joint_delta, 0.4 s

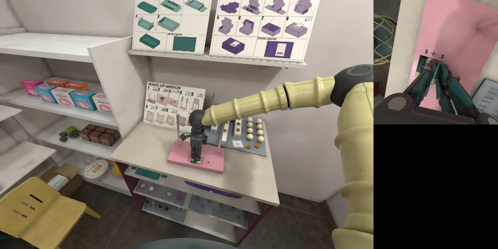R joints 110 27 57 112 99 62 -1, 650 -19 60, 0 0 -100, 98 -19 0, 14. Torso joints 677. Base. Camera 136 4 676, 78 4 -63, 5 -100 0

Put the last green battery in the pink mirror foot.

R493497493499486490507495 B500500500
